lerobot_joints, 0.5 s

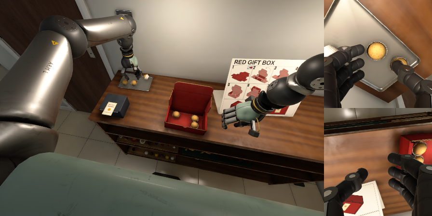R joints 111 61 -107 132 -75 6 72, 426 -236 135, 9 13 -99, 1 99 14, 31, tips 0 -25 145, 23 24 147, 0 24 147, -23 24 147. L joints 100 20 -129 46 -71 28 65, 693 319 78, 0 5 -100, -61 79 4, 42, tips 0 31 145, 23 -29 147, 0 -29 147, -23 -29 146. Torso joints 739. Base. Head 11 55. Camera 126 13 605, 56 11 -82, 19 -98 0
{"right_j1.pos": 111.0, "right_j2.pos": 60.8, "right_j3.pos": -107.3, "right_j4.pos": 131.6, "right_j5.pos": -75.1, "right_j6.pos": 6.0, "right_j7.pos": 71.7, "right_grip.pos": 25, "right_thumb_x.pos": 0.0, "right_thumb_y.pos": -25.3, "right_thumb_z.pos": 144.8, "right_index_x.pos": 23.0, "right_index_y.pos": 23.8, "right_index_z.pos": 146.7, "right_middle_x.pos": 0.0, "right_middle_y.pos": 23.6, "right_middle_z.pos": 146.6, "right_ring_x.pos": -23.0, "right_ring_y.pos": 23.6, "right_ring_z.pos": 146.6, "left_j1.pos": 100.4, "left_j2.pos": 19.9, "left_j3.pos": -128.5, "left_j4.pos": 46.3, "left_j5.pos": -71.5, "left_j6.pos": 28.2, "left_j7.pos": 65.3, "left_grip.pos": 34, "left_thumb_x.pos": 0.0, "left_thumb_y.pos": 30.9, "left_thumb_z.pos": 145.0, "left_index_x.pos": 23.0, "left_index_y.pos": -29.1, "left_index_z.pos": 146.8, "left_middle_x.pos": 0.0, "left_middle_y.pos": -29.2, "left_middle_z.pos": 146.6, "left_ring_x.pos": -23.0, "left_ring_y.pos": -28.9, "left_ring_z.pos": 146.2, "t1.pos": 739.5, "forward.pos": 0.0, "left.pos": 0.0, "turn_left.pos": 0.0, "pan.pos": 10.9, "tilt.pos": 55.0}

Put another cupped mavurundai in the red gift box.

{"right_j1.pos": 110.9, "right_j2.pos": 60.7, "right_j3.pos": -107.3, "right_j4.pos": 131.4, "right_j5.pos": -75.1, "right_j6.pos": 6.0, "right_j7.pos": 71.6, "right_grip.pos": 25, "right_thumb_x.pos": 0.0, "right_thumb_y.pos": -25.3, "right_thumb_z.pos": 144.7, "right_index_x.pos": 23.0, "right_index_y.pos": 24.4, "right_index_z.pos": 146.4, "right_middle_x.pos": 0.0, "right_middle_y.pos": 23.8, "right_middle_z.pos": 146.7, "right_ring_x.pos": -23.0, "right_ring_y.pos": 23.8, "right_ring_z.pos": 146.7, "left_j1.pos": 96.9, "left_j2.pos": 19.9, "left_j3.pos": -127.4, "left_j4.pos": 45.9, "left_j5.pos": -68.7, "left_j6.pos": 25.4, "left_j7.pos": 67.1, "left_grip.pos": 37, "left_thumb_x.pos": 0.0, "left_thumb_y.pos": 32.9, "left_thumb_z.pos": 145.0, "left_index_x.pos": 23.0, "left_index_y.pos": -31.1, "left_index_z.pos": 146.8, "left_middle_x.pos": 0.0, "left_middle_y.pos": -31.2, "left_middle_z.pos": 146.6, "left_ring_x.pos": -23.0, "left_ring_y.pos": -30.9, "left_ring_z.pos": 146.2, "t1.pos": 739.5, "forward.pos": 0.0, "left.pos": -0.1, "turn_left.pos": 0.0, "pan.pos": 10.8, "tilt.pos": 54.8}
